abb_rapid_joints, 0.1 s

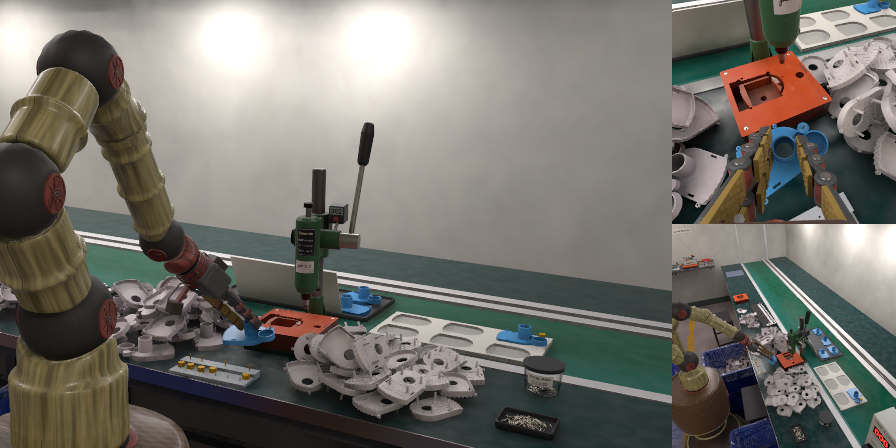R joints -17 -32 73 100 -92 25 119, 554 37 92, 67 -24 -70, -32 -95 1, 28. Torso joints 73. Base. Camera -725 -763 596, 89 42 -20, 43 -90 3
MoveAbsJ [-16.9,-31.6,73.0,100.1,-92.3,25.1,118.6], vmax, fine, tool0;
g_MoveTo 27.6;
Set_torso [72.5];
Set_base [0.0,0.0,0.0];

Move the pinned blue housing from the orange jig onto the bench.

MoveAbsJ [-16.9,-33.3,80.5,96.5,-96.8,25.0,123.4], vmax, fine, tool0;
g_MoveTo 16.1;
Set_base [-0.2,0.0,0.0];
